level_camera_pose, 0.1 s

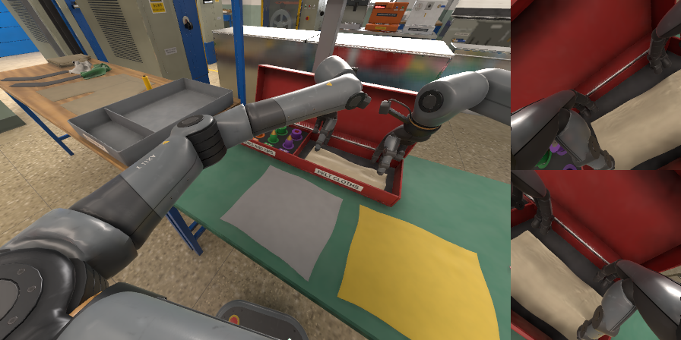R 375 357 369, -19 93 -31, 49 36 79, 80, tips 17 -2 124, 28 95 125, 6 95 124, -13 40 67. L 225 355 475, -15 95 -28, -49 -32 -81, 80, tips 17 2 124, 28 -95 125, 6 -95 124, -13 -40 67. Base. Head 14 46. Camera 417, 0 72 70, 100 0 0
R594589342481593469549536579080t500500500i500500500m500500500r500500500 L556589369485595472451468419080t500500500i500500500m500500500r500500500 B500500500 E500500

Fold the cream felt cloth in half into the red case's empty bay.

R594590342480593468548538579080t501501500r500500499 L556590369486596475450471418079m500500501
